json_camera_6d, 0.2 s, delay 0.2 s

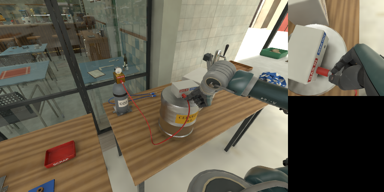R 214 13 584, -54 33 77, 84 23 49, 0, tips 15 39 125, 16 56 126, 6 43 73, -10 40 65, -22 39 59. Base. Head -44 36. Camera 667, 0 -81 -58
{"arm": {"position": [0.214, 0.013, 0.584], "rotation": [0.017, -0.913, 0.407, 0.841, 0.234, 0.488], "gripper": 0.000, "thumb": [0.015, 0.039, 0.125], "index": [0.016, 0.056, 0.126], "middle": [0.006, 0.043, 0.073], "ring": [-0.010, 0.040, 0.065], "little": [-0.022, 0.039, 0.059]}, "base": [0.000, 0.000, 0.000], "head": [-0.770, 0.623]}

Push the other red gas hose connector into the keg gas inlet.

{"arm": {"position": [0.206, 0.004, 0.595], "rotation": [0.017, -0.914, 0.406, 0.841, 0.233, 0.488], "gripper": 0.000, "thumb": [0.016, 0.049, 0.122], "index": [0.018, 0.047, 0.123], "middle": [0.006, 0.043, 0.071], "ring": [-0.010, 0.040, 0.063], "little": [-0.021, 0.039, 0.057]}, "base": [0.000, 0.000, -0.002], "head": [-0.769, 0.623]}
